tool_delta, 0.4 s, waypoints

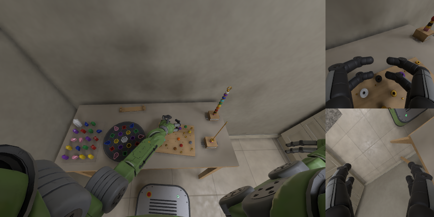R 646 593 157, 0 100 0, -83 0 56, 126, tips 18 -74 147, 18 74 147, -18 74 147, -18 -74 147. L 69 755 442, 43 53 73, 86 0 -51, 25, tips 18 21 130, 18 -20 130, -18 -21 130, -18 20 131. Base. Camera 813, 0 81 58, 100 0 0

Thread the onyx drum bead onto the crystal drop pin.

R500500500 L476498514500499501501t500500500i500500500m500500500r500500500 B500500500
